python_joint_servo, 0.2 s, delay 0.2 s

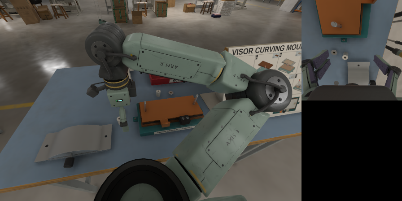R joints 66 105 -54 135 -53 102 -12, 490 34 940, 0 1 -100, -100 0 0, 116. Torso joints 558. Base. Head -10 48. Camera 234 -14 1285, 66 -12 -74, -17 -98 0
arm.servo_j([1.154, 1.827, -0.947, 2.361, -0.927, 1.779, -0.207])
arm.gripper.move(0.116)
torso.move(0.558)
base.move(0.000, 0.000, 0.000)
head.move(-0.174, 0.836)

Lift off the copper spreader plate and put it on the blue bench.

arm.servo_j([1.499, 1.846, -1.002, 2.291, -0.972, 1.782, -0.630])
torso.move(0.556)
